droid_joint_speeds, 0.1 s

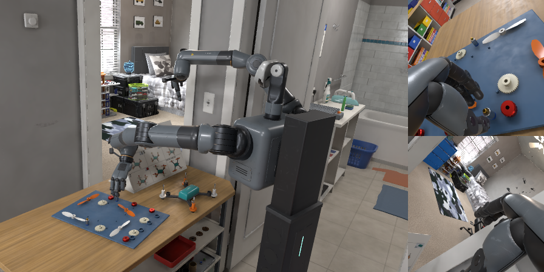R joints 142 21 -133 58 -75 70 -110, 685 -26 470, 24 -36 -90, 86 -36 37, 96, tips 17 -13 122, 29 106 123, 6 107 125, -18 107 121. L joints 74 50 -96 51 -95 95 -32, 573 371 57, 1 1 -100, 67 -74 0, 26, tips 17 -25 124, 25 -68 125, 6 -68 124, -13 -40 67. Torso joints 633. Base. Camera -689 1024 828, 70 -64 -32, -65 -75 8

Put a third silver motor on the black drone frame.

[0.01, 0.01, 0.00, 0.02, 0.00, 0.00, 0.01, 0.00, 0.000, 0.000, 0.000, 0.000, 0.000, 0.000, 0.000, 0.000, 0.000, 0.000, 0.000, 0.000, -0.07, -0.11, -0.01, -0.15, -0.01, -0.07, -0.04, 0.73, 0.000, 0.000, 0.000, 0.000, 0.000, 0.000, 0.000, 0.000, 0.000, 0.000, 0.000, 0.000, 0.000, 0.000, 0.000, 0.00]
